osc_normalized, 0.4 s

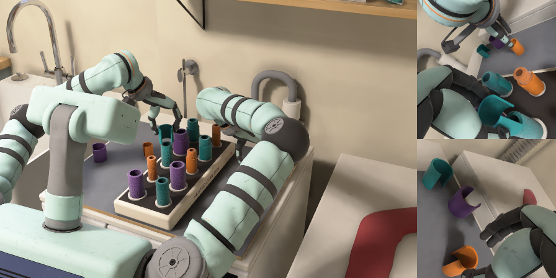R 622 -212 928, 0 0 -100, 34 -94 0, 42, tips 13 12 105, 18 67 106, 3 67 106. L 565 6 1012, 1 1 -100, -65 76 0, 32, tips 13 -16 105, 18 -62 105, 3 -60 105. Base. Camera -369 -474 1591, 81 31 -50, 36 -93 -1

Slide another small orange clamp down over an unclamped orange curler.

[-0.006, 0.007, -0.061, 0.000, 0.000, 0.000, -0.04, 0.000, 0.000, 0.000, 0.000, 0.000, 0.000, 0.000, 0.000, 0.000, 0.007, 0.008, -0.029, 0.014, 0.015, 0.000, 0.56, 0.000, 0.000, 0.000, 0.000, 0.000, 0.000, 0.000, 0.000, 0.000, 0.000, 0.000, 0.000]
